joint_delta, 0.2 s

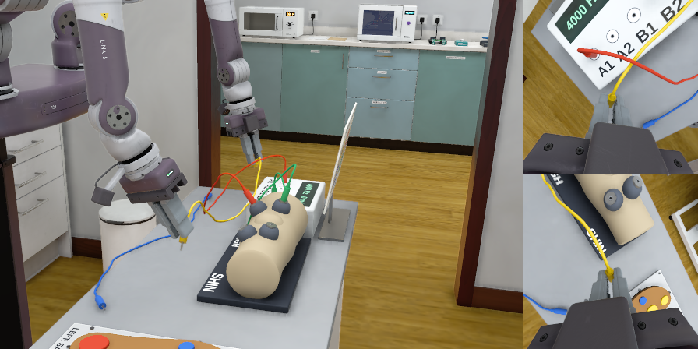R joints 21 54 -3 122 -61 -23 -29, 468 -261 929, 39 22 -89, 88 -36 30, 11. L joints 12 53 5 110 -41 -4 -23, 480 267 904, 25 1 -97, -77 -60 -21, 11. Torso joints 806. Base. Camera 781 -1132 1323, -19 93 -31, 98 20 2

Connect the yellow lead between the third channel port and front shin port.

R516489515523503391491489 L502510438559436426621489 B500500500
